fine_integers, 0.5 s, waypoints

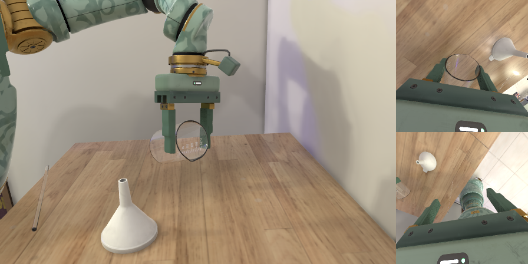R 411 34 245, 0 0 -100, 0 -100 0, 110. L 480 339 83, 11 -19 -98, -13 -98 17, 68. Camera 852 -20 281, -66 68 -32, 73 68 -4
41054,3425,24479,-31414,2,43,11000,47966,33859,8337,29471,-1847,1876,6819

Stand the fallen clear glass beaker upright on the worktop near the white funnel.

41066,3416,24461,-31415,2,19,11000,44147,30758,10125,26777,-8500,5714,5955
